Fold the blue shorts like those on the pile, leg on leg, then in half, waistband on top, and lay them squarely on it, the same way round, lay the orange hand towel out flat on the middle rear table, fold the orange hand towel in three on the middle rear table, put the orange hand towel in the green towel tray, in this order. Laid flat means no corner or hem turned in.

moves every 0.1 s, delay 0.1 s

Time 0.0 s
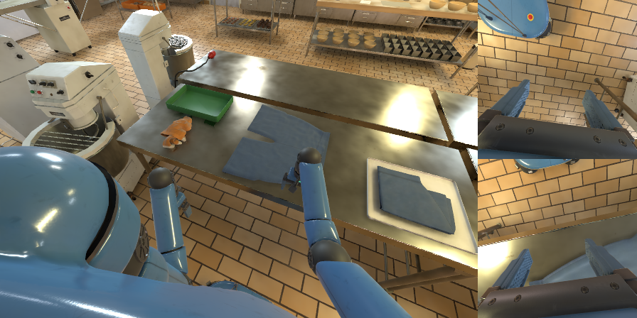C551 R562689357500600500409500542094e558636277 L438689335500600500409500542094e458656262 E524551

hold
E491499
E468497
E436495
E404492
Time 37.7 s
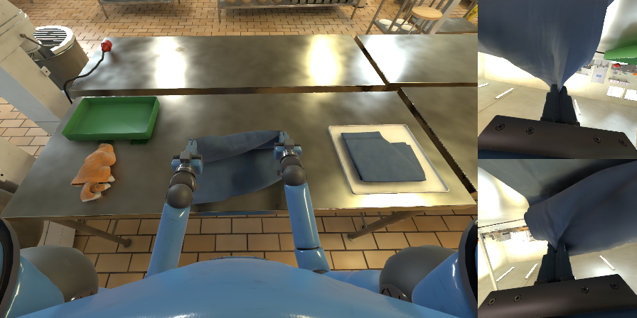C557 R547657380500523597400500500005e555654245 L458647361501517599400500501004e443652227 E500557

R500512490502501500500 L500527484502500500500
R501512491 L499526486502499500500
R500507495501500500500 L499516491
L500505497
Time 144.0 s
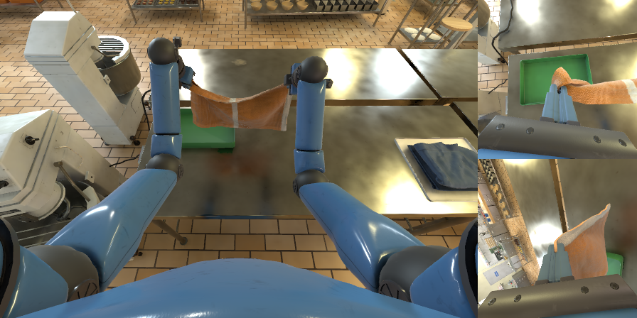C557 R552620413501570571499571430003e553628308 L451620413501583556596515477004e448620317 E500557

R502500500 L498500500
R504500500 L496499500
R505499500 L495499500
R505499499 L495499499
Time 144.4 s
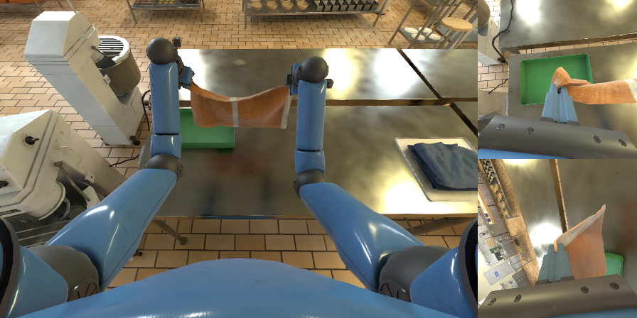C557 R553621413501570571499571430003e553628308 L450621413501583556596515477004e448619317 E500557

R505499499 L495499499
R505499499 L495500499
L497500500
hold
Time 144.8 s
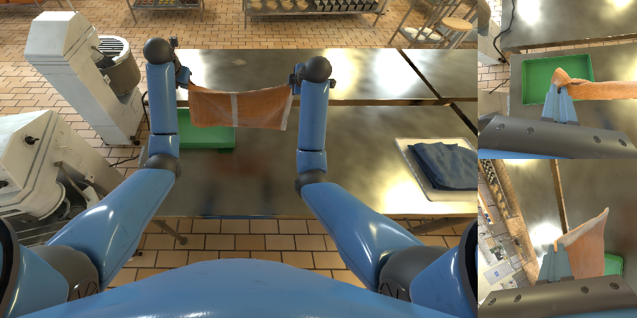C557 R555620413501570571499571430003e554628308 L448621413501583556596515477004e447620317 E500557

hold
hold
L500499499
B500499500
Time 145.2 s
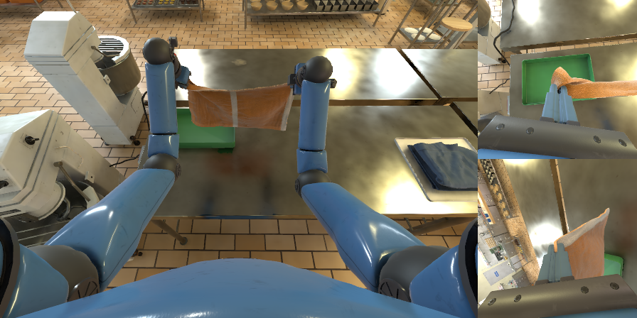C557 R555620413501570571499571430003e554628308 L447621413501583556596515477004e447619317 E500557

B502492500
R501500500 B504480500
B507467501
R508502501 B509457501
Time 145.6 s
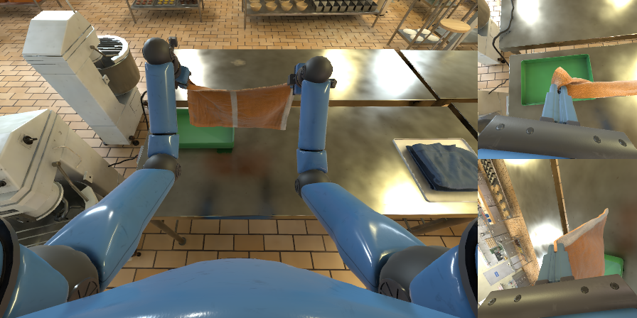C557 R556620413502570571499571430003e557628309 L448621414502583556596514477004e449620317 E500557

B510448501
B511442501
B512439502
B513439502
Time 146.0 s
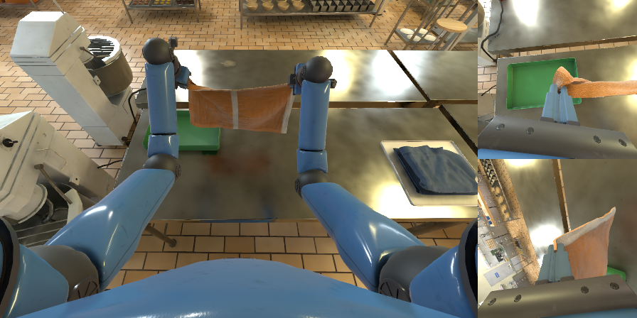C557 R555621413501570571499571430003e554628308 L447621413501583556596515477004e447620316 E500557

B512440502
B511443501
B510448501
B509455501
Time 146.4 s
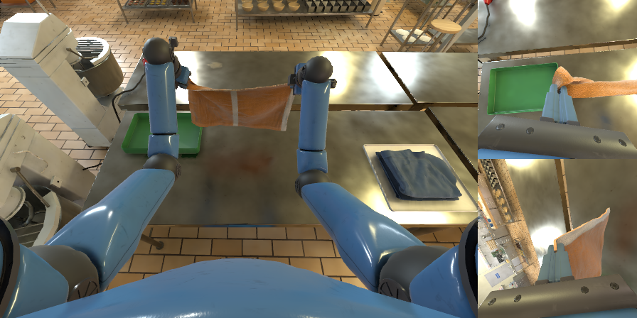C557 R555621413501570571499571430003e554628308 L447621413501583556596515477004e447620316 E500557

B507465501
R497498499500500499500 B505476500
B503487500
hold
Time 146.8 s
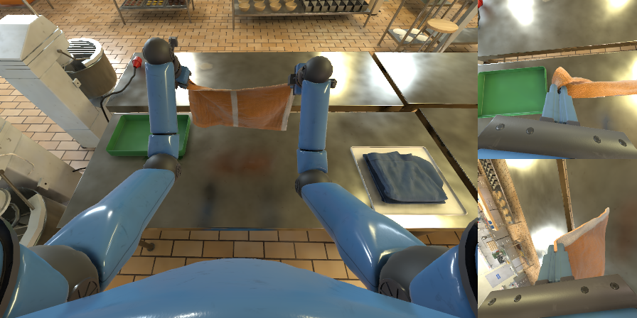C557 R554621413501571571498571429003e552628308 L447620413500583555596515477004e444619316 E500557

R493498498
hold
hold
hold
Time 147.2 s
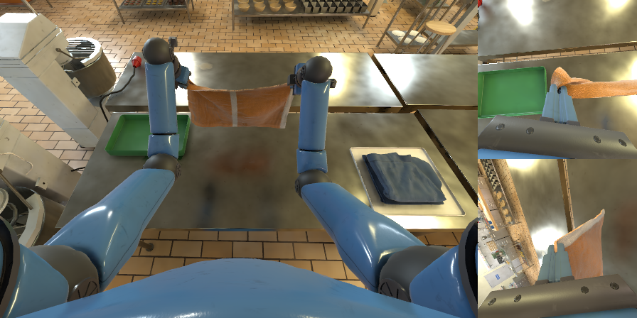C557 R555620413502571571499571429003e555628308 L448621413501583556596514477004e448619317 E500557

hold
hold
hold
hold
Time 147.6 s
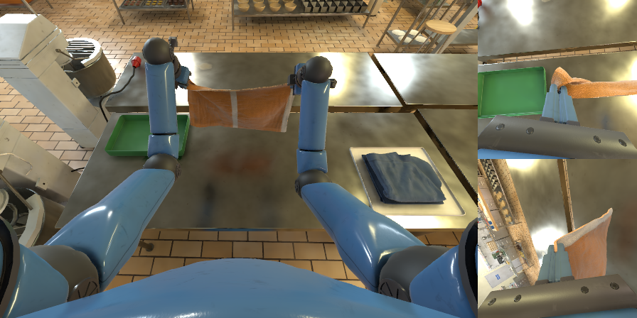C557 R555621413501571571499571429003e553628308 L447620413501583556596515477004e446620316 E500557

hold
hold
hold
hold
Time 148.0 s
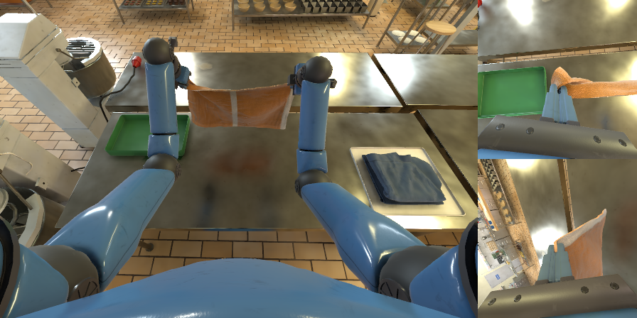C557 R555620413501571571499571429003e555628308 L448621413501583556596514477004e447620317 E500557

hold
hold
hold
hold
